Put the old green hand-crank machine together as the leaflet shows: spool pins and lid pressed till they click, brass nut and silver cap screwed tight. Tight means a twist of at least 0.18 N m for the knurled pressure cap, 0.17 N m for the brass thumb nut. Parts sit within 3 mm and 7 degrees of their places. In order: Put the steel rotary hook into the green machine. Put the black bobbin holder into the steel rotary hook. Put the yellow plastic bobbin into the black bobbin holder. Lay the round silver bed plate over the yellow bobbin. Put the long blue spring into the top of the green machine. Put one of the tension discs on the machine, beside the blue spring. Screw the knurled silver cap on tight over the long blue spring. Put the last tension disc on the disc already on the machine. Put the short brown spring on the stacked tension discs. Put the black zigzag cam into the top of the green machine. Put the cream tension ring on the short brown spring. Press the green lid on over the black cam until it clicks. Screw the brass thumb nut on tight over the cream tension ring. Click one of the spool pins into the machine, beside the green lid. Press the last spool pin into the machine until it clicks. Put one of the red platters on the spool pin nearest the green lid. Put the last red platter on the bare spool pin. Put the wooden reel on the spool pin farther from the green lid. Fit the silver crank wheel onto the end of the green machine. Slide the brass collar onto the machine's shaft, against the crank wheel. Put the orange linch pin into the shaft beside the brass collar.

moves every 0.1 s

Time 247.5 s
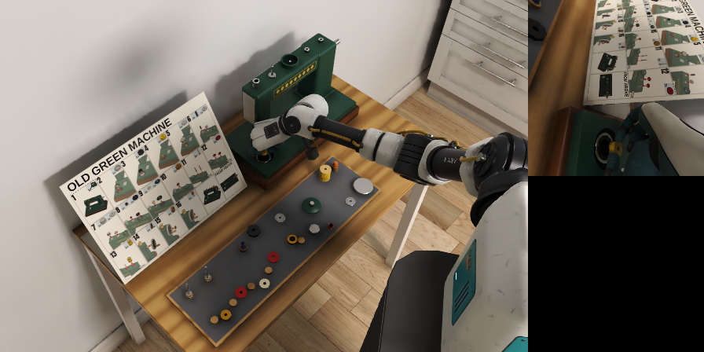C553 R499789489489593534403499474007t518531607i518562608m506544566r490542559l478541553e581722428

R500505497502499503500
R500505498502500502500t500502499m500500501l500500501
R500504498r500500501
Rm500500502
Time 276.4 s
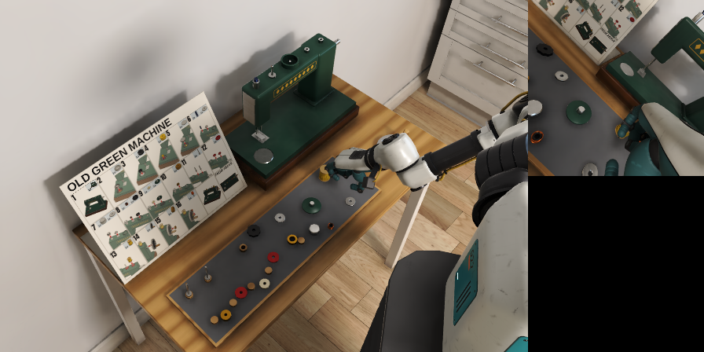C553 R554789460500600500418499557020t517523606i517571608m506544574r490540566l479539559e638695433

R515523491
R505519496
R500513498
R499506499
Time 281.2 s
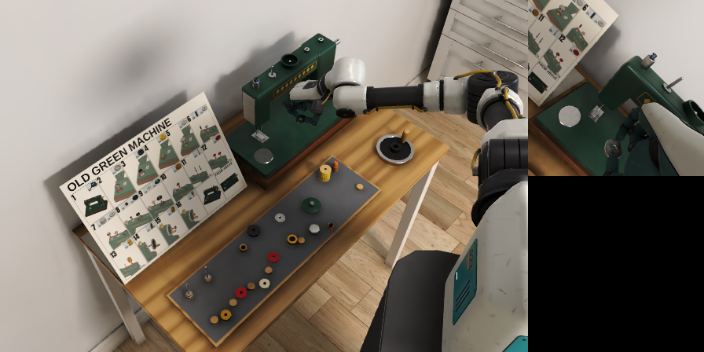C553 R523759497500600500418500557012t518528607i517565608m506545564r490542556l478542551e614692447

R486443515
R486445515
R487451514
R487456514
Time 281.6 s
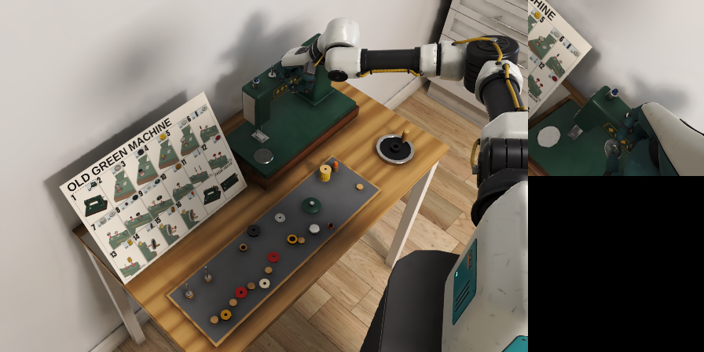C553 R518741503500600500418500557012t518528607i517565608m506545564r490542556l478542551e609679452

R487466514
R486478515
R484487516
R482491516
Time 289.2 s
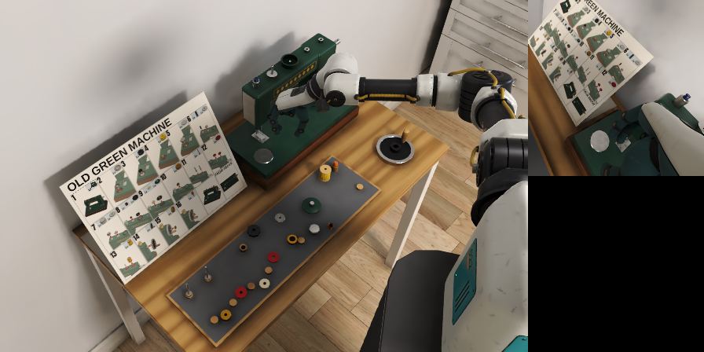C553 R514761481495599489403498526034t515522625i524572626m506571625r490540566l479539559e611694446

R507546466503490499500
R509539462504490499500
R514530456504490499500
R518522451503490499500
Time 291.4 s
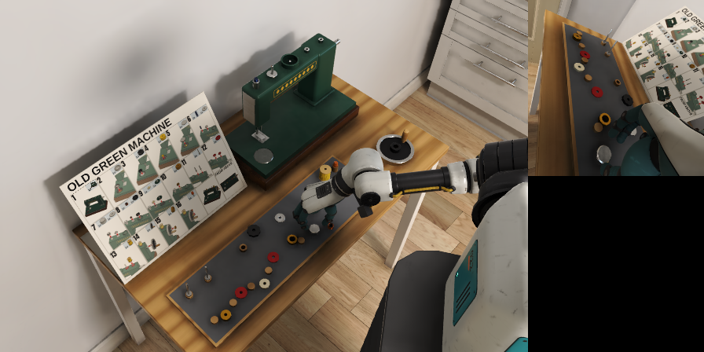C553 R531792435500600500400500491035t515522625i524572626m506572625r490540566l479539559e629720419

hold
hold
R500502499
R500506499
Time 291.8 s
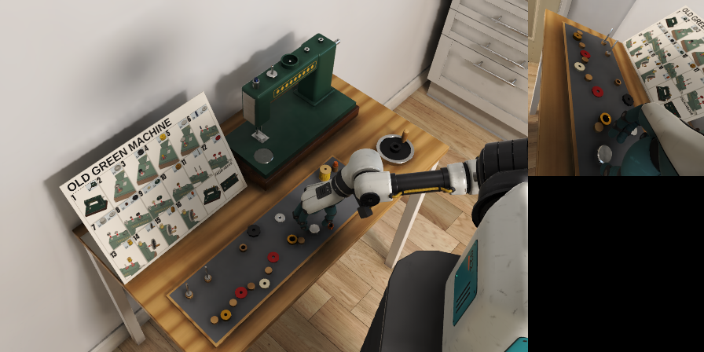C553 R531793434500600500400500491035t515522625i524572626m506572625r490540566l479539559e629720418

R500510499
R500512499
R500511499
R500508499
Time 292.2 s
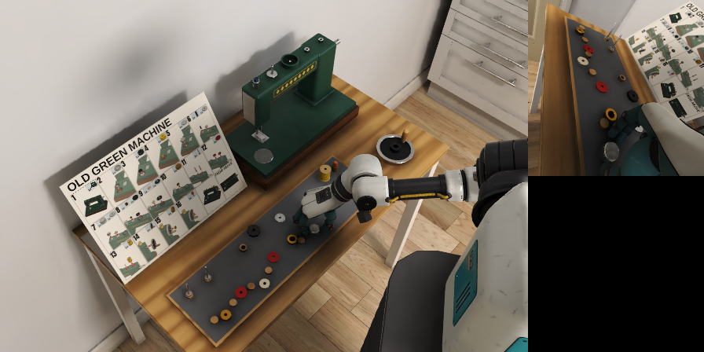C553 R532798434500600500400500491035t515522625i524572626m506572625r490540566l479539559e627723415

hold
R499500500
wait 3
Rt500506500i500494500m500496500
R499500499
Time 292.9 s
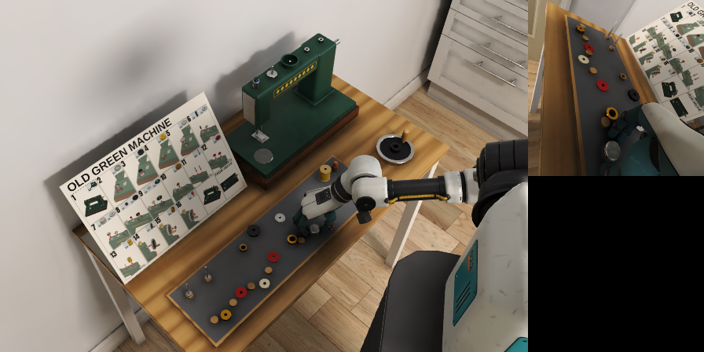C553 R532799435500600500400500491033t515523625i524570626m506571625r490540566l479539559e627724414

Rt500506500i500494500m500496501
Rt500505500i500494500m500496500
Rt500505500i500494500m500495500
Rt500499500i500498500m500494500
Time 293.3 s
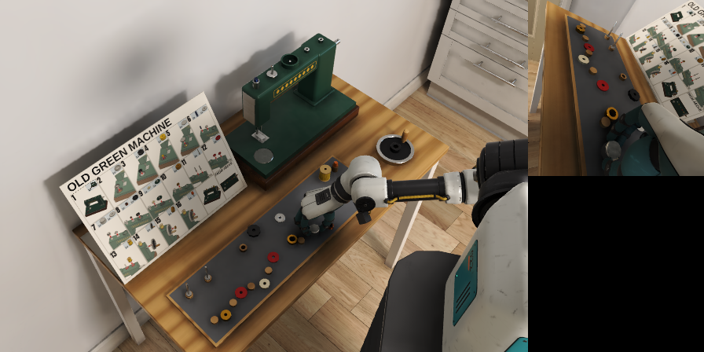C553 R531799435500600500400500491022t515528625i524564626m506566625r490540566l479539559e627724414

Rt500503499i500496499m500499500
Rt501509497i499495498m500499498r500500499l500500499
R500495499t502516496i499493498m500497498r500500497l500500497
R500491500t502513497
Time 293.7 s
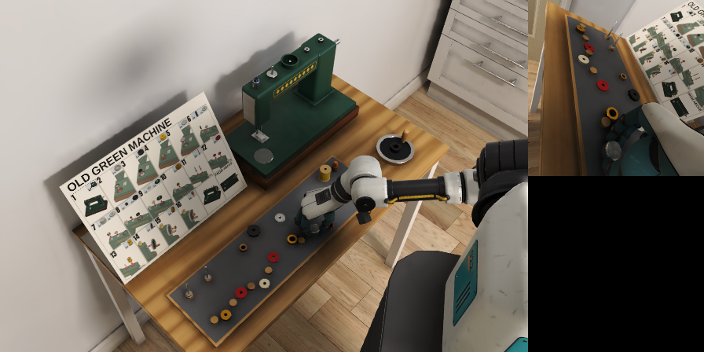C553 R532799434500600500400500491020t515529624i524563626m506565625r490540565l479539558e627724414

R498484503r500500497l501500497
R495479507i498492497m500495498r500500497
R491476517r500500497l500500498
R487476528t502512497r500500497l500500498
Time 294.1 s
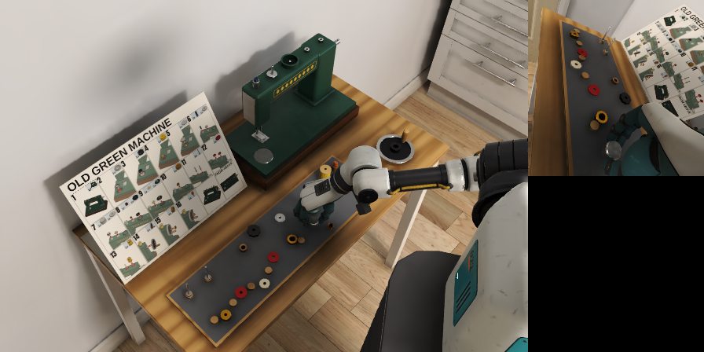C553 R530792438500600500400500491019t515529624i524563626m506565625r490540561l479540555e627719421

R482477539i499492498r500500497l500500498
R478477545m500495498l500501498
R477478548t502513496r500501498l500501498
R477478547r500501498
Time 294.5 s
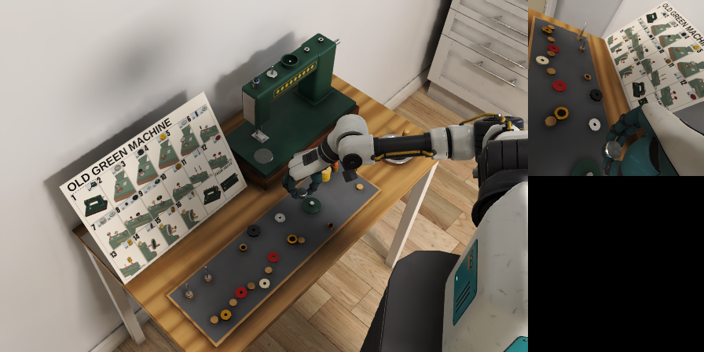C553 R524784453500600500400500491019t515529624i524563626m506564625r490540559l479540553e619711433

R478477545t502514496i498491497m499494498l500501499
R479474544t502515496r499501499l500501499
R482468538
R486462530m500494498r500501499
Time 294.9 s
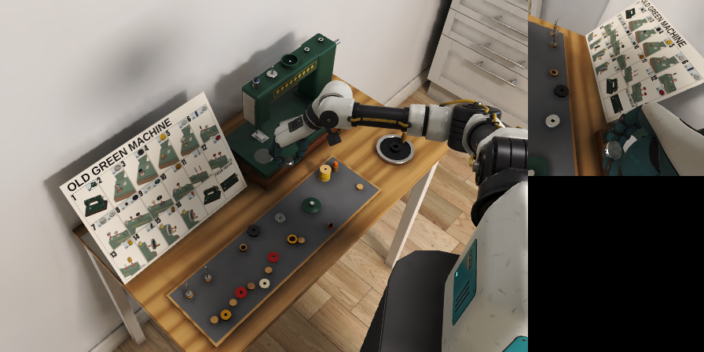C553 R514773473500600499400500491019t515530624i524563626m506564625r490541557l478542551e607709439

R489453521r500501499
R491447515
R492444512
R492443512
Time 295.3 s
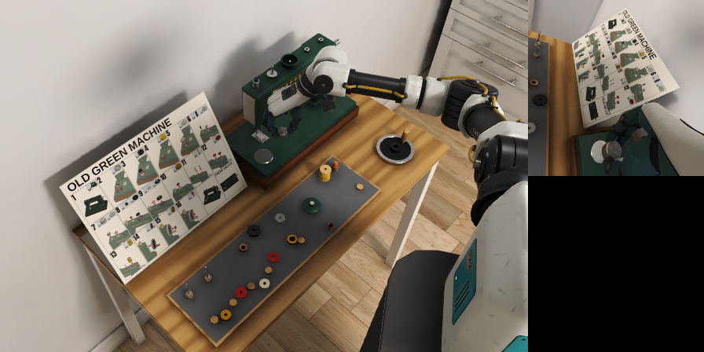C553 R510754481500600500400500491019t515530624i524563626m506564625r490542556l478542551e604698446

R492445512
R490448515
R487457521
R483466526
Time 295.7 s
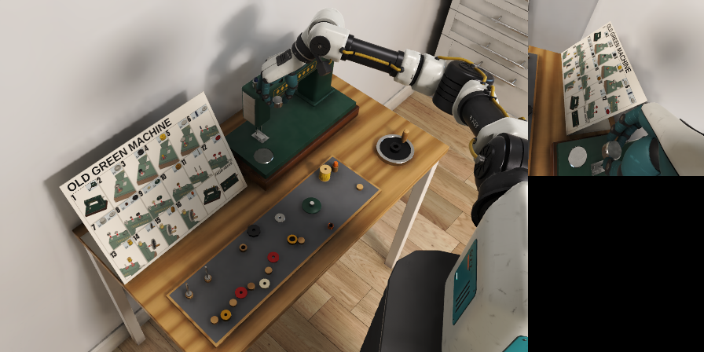C553 R507734488500600500400500492019t515530624i524563626m506564625r490542556l478542551e597693449

R480476528
R479483528501500500500
R479487528
R482492526
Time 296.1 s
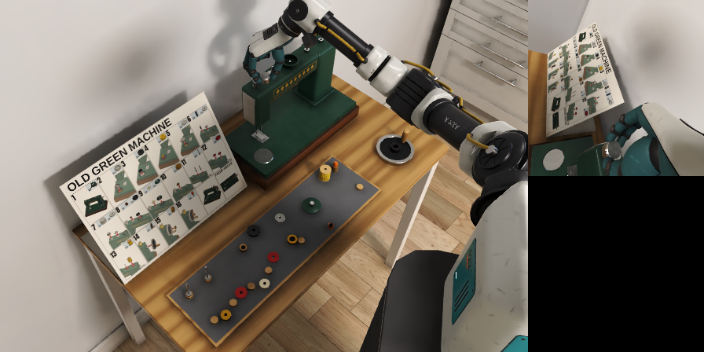C553 R499726501499600500400499492019t515530624i524563626m506564625r490542556l478542551e573694446

R485497521
R491502511
R496504504501500500500
R501504500
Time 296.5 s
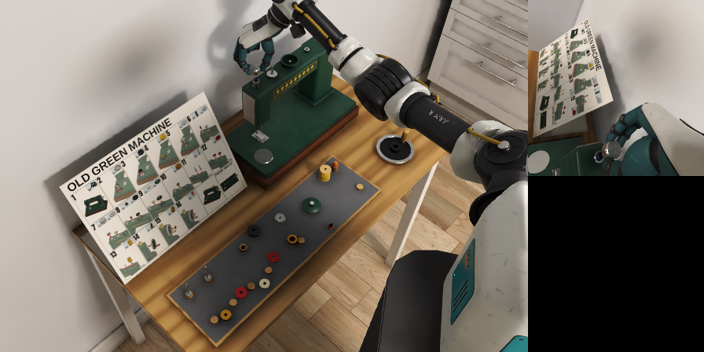C553 R494727507500600499400500491019t515530624i524563626m506564625r490542556l478542551e558686443

hold
hold
hold
hold
R502500497499500501500
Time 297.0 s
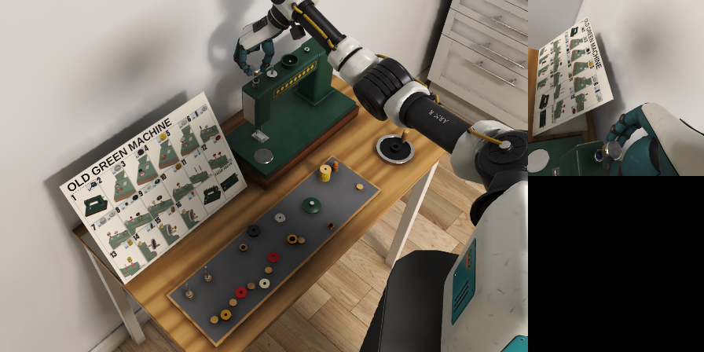C553 R494728507500600500400500491019t515530624i524563626m506564625r490542556l478542551e558686443

R503503497498500501500
R504506497497500501500
R503508497497500501500
R502509496
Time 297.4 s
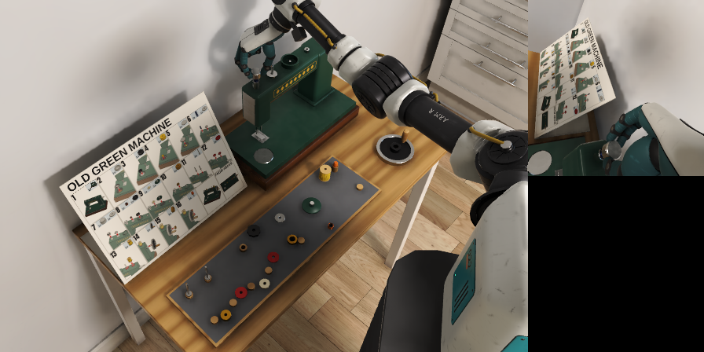C553 R494731507498600496400498491019t515530624i524563626m506564625r490542556l478542551e557684443

R502507496
R503505497
R503502498501501501500
R502499498501507501500
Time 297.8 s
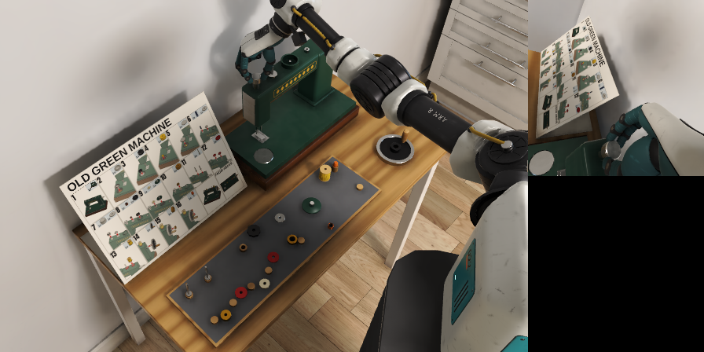C553 R494734507498600496400497492019t515529624i524563626m506563625r490542556l478542551e557685443

R502498498500513500500
R502498498500517500500
R502498498500518500500
R502498498500523500500
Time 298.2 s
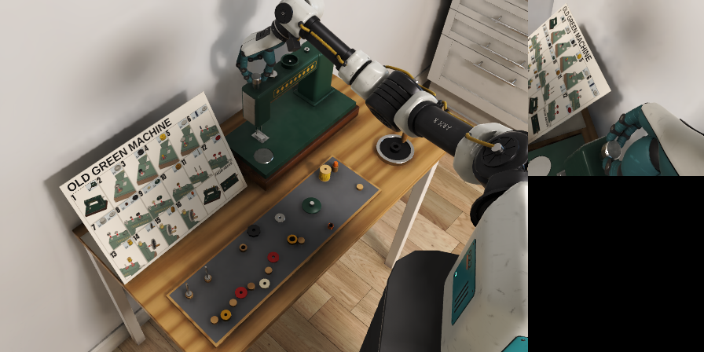C553 R494734507497600496401497512018t515530624i524563626m506564625r490542556l478542551e567695443

R501498498500531500500
R501498497500536500500
R501498498500537501500
R501498498500527501500
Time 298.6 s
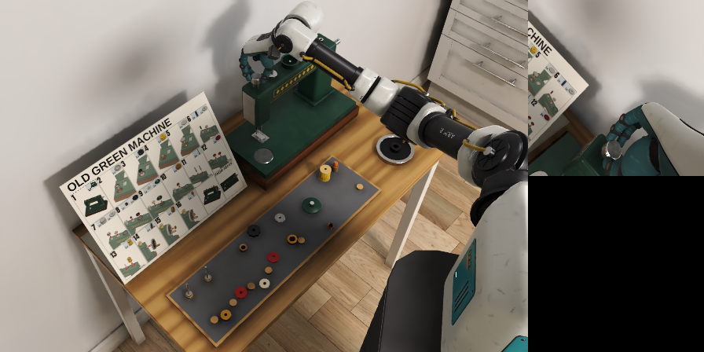C553 R494734506496600498416497555019t515530624i524563626m506564625r490542556l478542551e575704441

R501498498500514500500
R501498499500504500500
hold
hold
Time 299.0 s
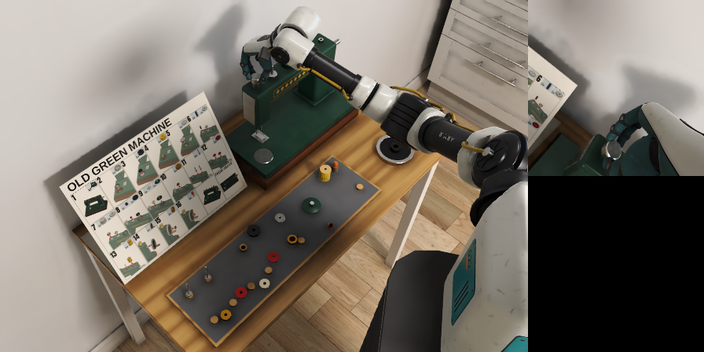C553 R494734506495600499424497564019t515530624i524563626m506564625r490542556l478542551e575706440

R502498498501500497500t501510498i499493499m500497499
R503497496501500495500t500502500i500498500m500499500
R506496495501500496500t500498500i500501500m500501500
R509496495t500496500i499503499m500502500
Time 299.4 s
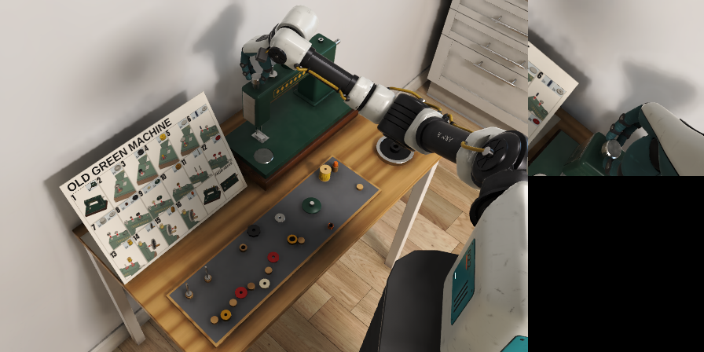C553 R495734506499600500423499564020t515530625i525565627m506566626r490542556l478542551e573706439

R512497501t500493500i499506499m500504499r500500501l500500501
R515498507m500503499r500500503l500500503
R519498506i498499498m500503499r500499503l500499503
R521498500i497495498m501500500r500498507l501498505
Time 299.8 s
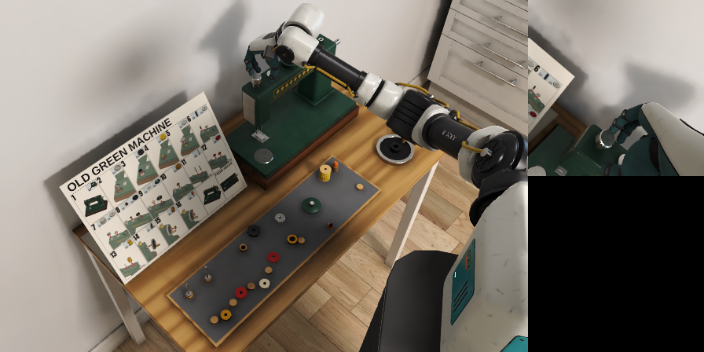C553 R500734508499600500423500564036t514524624i525577626m506572625r490542559l478541553e579704442

R518498490i498493498m500499500r500499505l500499503
R511498481i499491499l500500503
R500498478i500494499r500500502l500500502
R490499479r500500502
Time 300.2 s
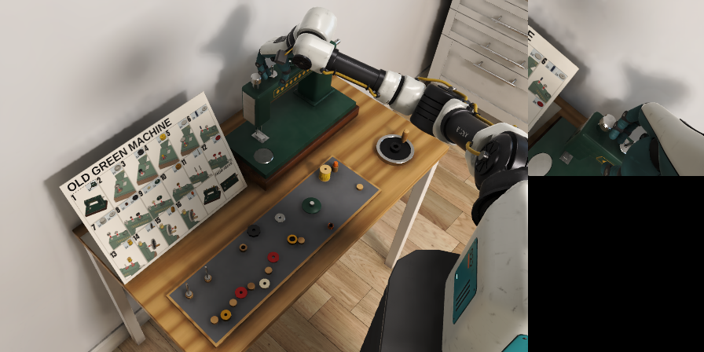C553 R505733503499600500424499565031t514523625i522568624m506571625r490541564l478540558e589703444

R485499481i501500500
R485499484i501502501r500500501l501500501
R481500489i501503502
R479501498m502507503
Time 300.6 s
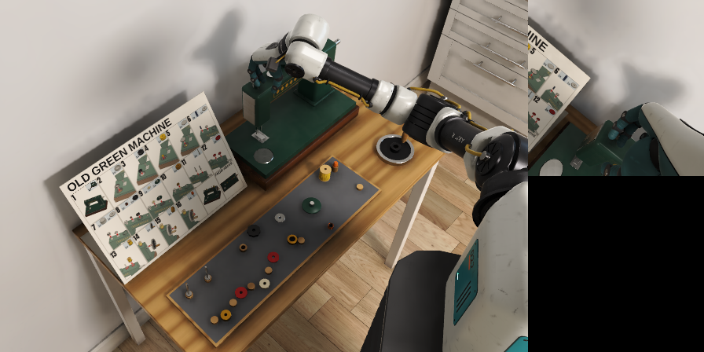C553 R500733497499600500424499565028t514523625i524569625m505564623r490540566l479540559e584707441

R481502508m502509504l500499501
R488502516m502512504
R500502520m501516505
R512503522m501518505
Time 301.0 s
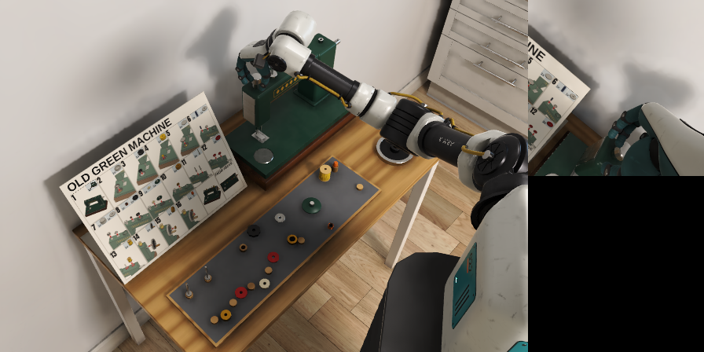C553 R493732500499600500423499564032t515523625i524570626m508569625r490540566l478539560e574707439

R518503522m500511503
R517499516m498502501
R519497508m498495499
R520497498i498495499m499492498
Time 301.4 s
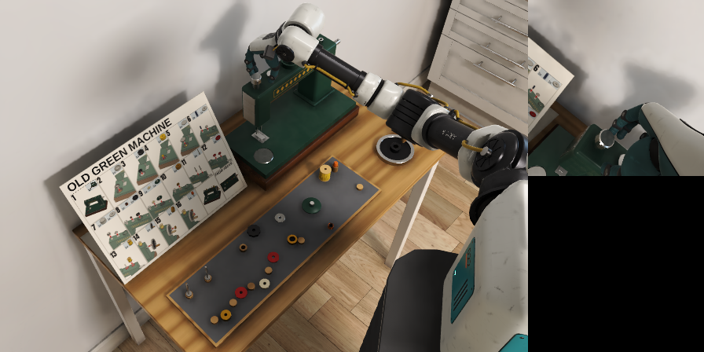C553 R500734508499600499423500564039t514523625i525575626m507578627r490540566l478539560e579704442

R518497488m500493498
R512497481i499492498m500496499
R501498479i500492498
R491498479
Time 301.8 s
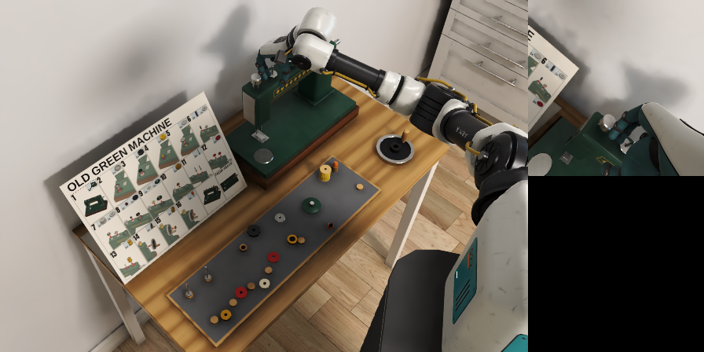C553 R505734503499600500424499565031t514523625i522567624m507571626r490540566l478539560e589703444

R486499480i501499500
R485499484i501502501
R481500490i501503501m501504501
R479501498i500503501m501507502
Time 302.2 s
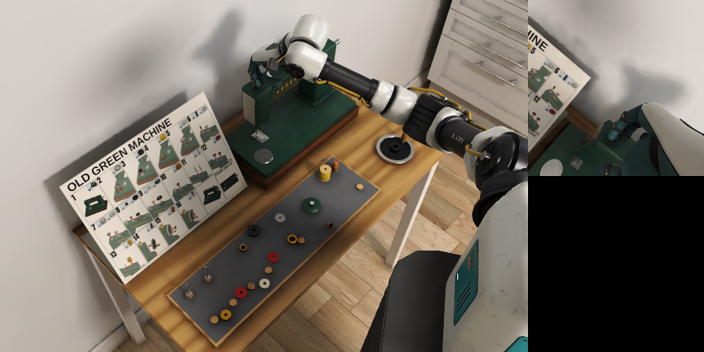C553 R500733497499600500424499565028t515523625i524568625m506564623r490540566l478539560e584707441

R481502508m501510503
R488502516m501513504
R500502520i500501500m501515505
R510502522m500517505
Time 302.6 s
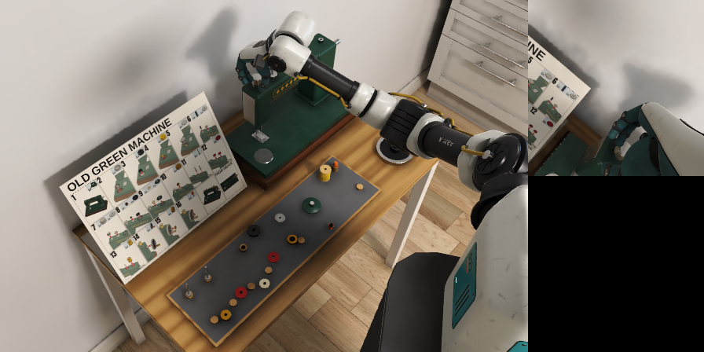C553 R493733500499600500423499564032t515523625i523570625m508571625r490540566l478539560e574707438

R509502519m499509502
R501498511m499501500
R496496502i500499500m499494499
Rm499492498
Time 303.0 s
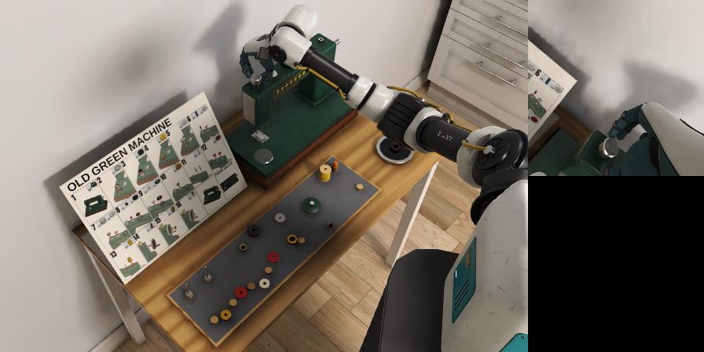C553 R495734507499600499423500564036t515523625i523571625m507577627r490540566l478539560e572705439

hold
hold
hold
hold
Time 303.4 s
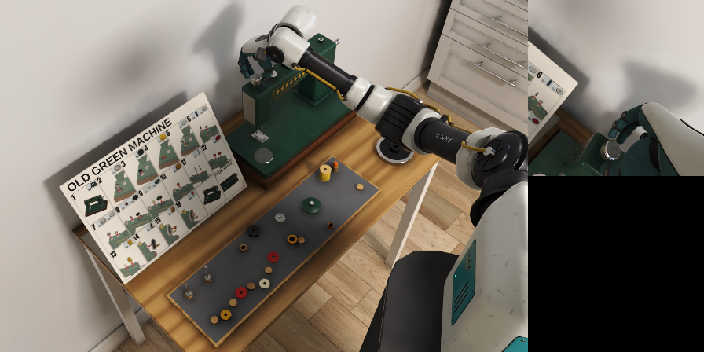C553 R494734507500600500423500564033t514523625i524571625m506571625r490540566l478539560e572706439

hold
R503496498
hold
hold
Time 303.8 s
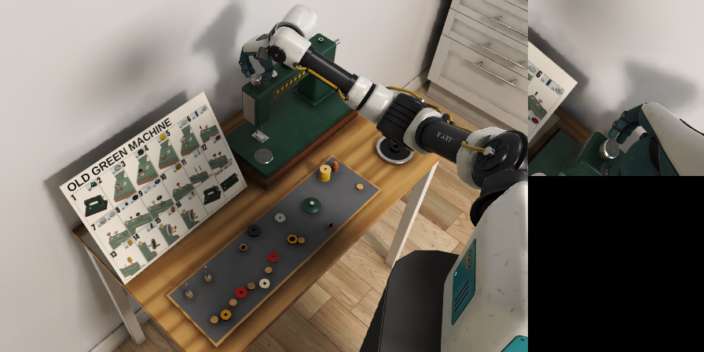C553 R495734507500600500423500564033t514523625i524571625m506571625r490540566l478539560e572705439

hold
R504498495
R508499493
R512498499
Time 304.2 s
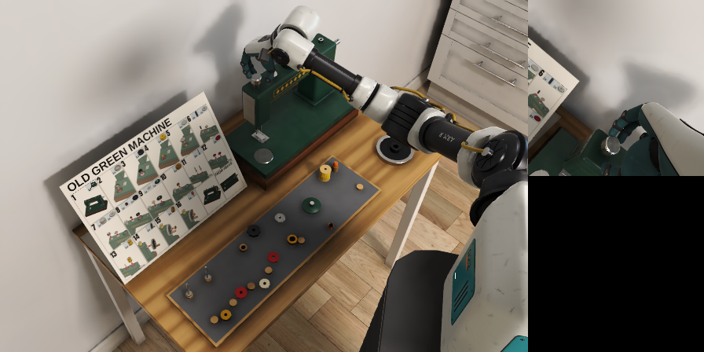C553 R496734506499600500423500564035t514523625i524573626m506572625r490540566l478539560e575706440

R514499507
R519499507i499494499m501498500
R521499500i499492499
R519498489i499490499
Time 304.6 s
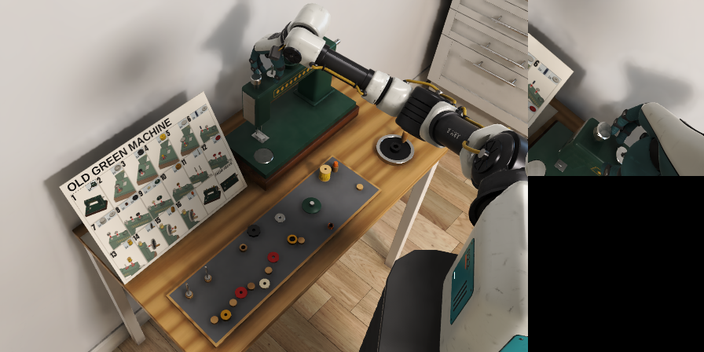C553 R503734508500600500424500565036t514523625i524576626m507571625r490540566l478539560e583704443

R512498481i499488498
R501498477i499490498
R491498479i500497499
R486499482i501503501
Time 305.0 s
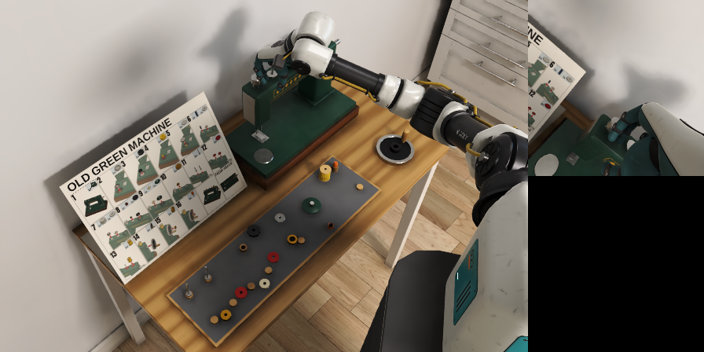C553 R503733500499600500424499565030t514523625i523566624m506569625r490540566l478539560e589704443

R485499485i501505501
R482500490m500504501
R480501499m500506502
R482501508m500508502
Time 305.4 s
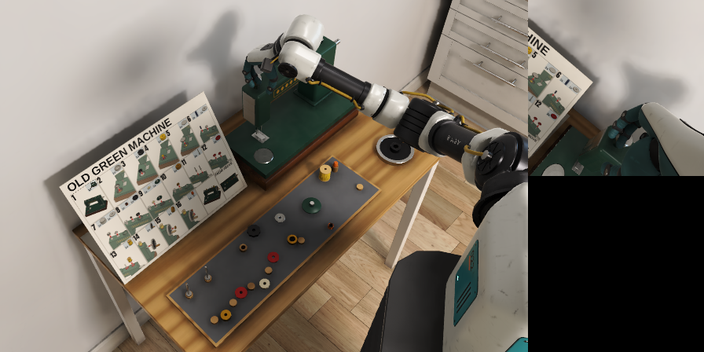C553 R496733497499600500424499564028t515523625i524570625m506562623r490540566l478539560e581708440

R489502515m501511503
R501502520m501514504
R511502523m500518506
R519503525m500516505
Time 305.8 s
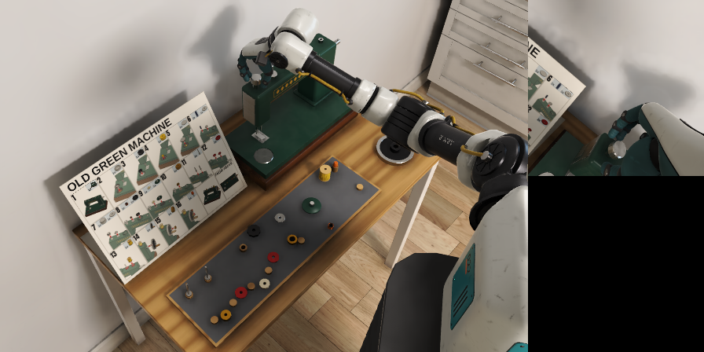C553 R495733504499600500423499564037t515523625i524571625m508578627r490540566l478539560e575706439

R520504520m498505502
R521499510m499497500
R522498498i498494500m499493499
R517496487m500492498
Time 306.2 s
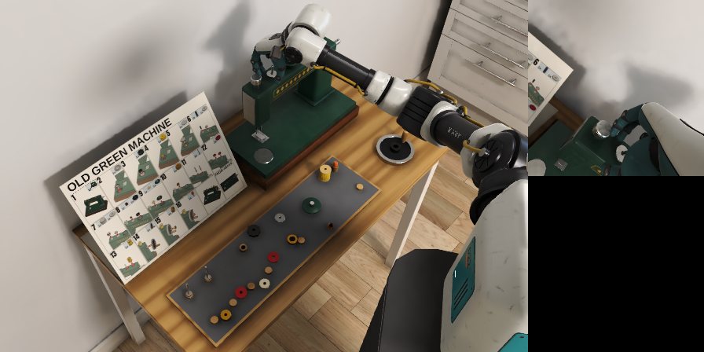C553 R503734508499600500424500564037t515523625i524574626m506576627r490540566l478539560e583704443

R511496480i499494499
R500498479i500496499
R491499481
R487499484i501502500
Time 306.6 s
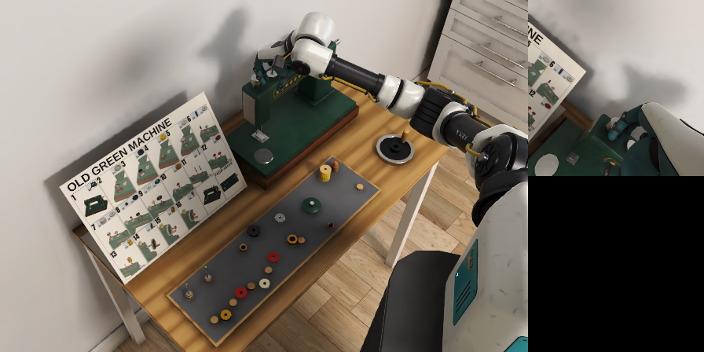C553 R503734500499600500424499565031t515523625i523568625m506569625r490540566l478539560e589704443

R486499485
R482500490
R478501496m501505502
R478501500m501508502
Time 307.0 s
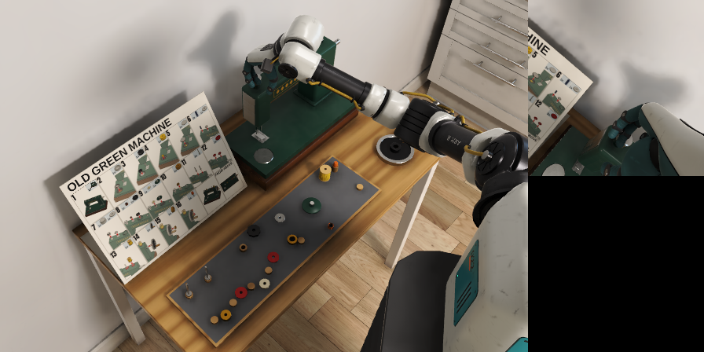C553 R496733497499600500424499565029t515523625i524570625m506565623r490540566l478539560e581708439

R481502502m501510503
R489501513m500508502
R497498522m499500500
R506497521m499497499
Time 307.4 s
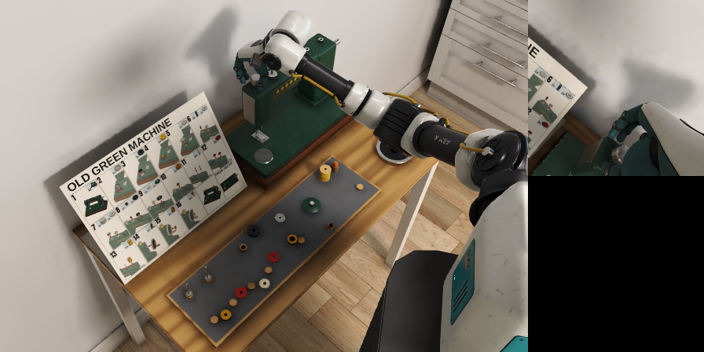C553 R492734503500600499423500564034t515523625i524570625m506573626r490540566l478539560e571708437

R511497514501500500500
R510497507
hold
hold
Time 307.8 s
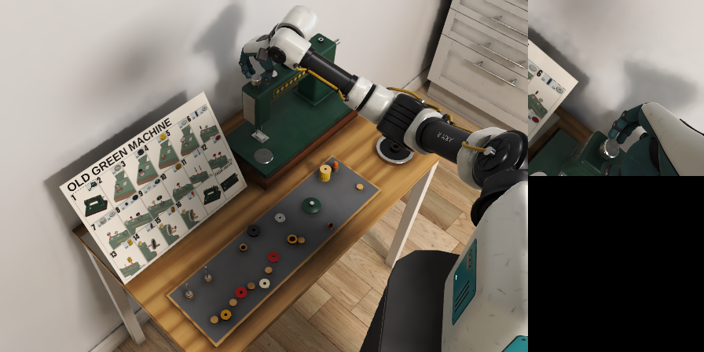C553 R495734506500600500423500564033t515523625i524570625m506571625r490540566l478539560e572706439

hold
hold
hold
R500498498
hold
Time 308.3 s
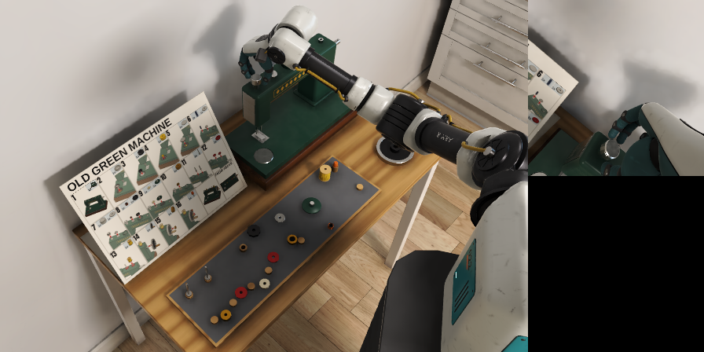C553 R495734506500600500423500564033t515523625i524570625m506571625r490540566l478539560e572706439

hold
R501498498
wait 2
R501499498500486500500
R501500498500471500500
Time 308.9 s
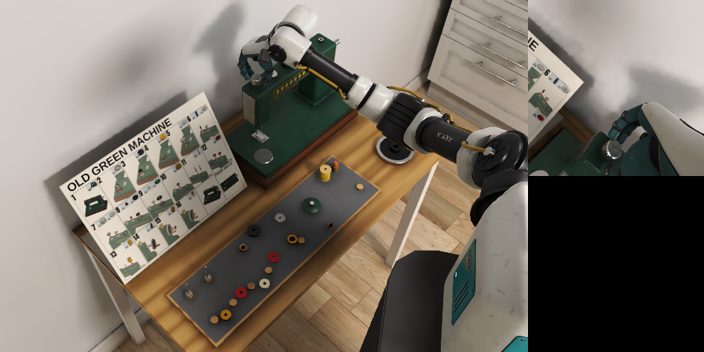C553 R495734506500600500416500555033t515523625i524570625m506571625r490540566l478539560e572705439

R501500499500463500500
R501500499500463500500
R501499499500466500500
R501499498500470501500
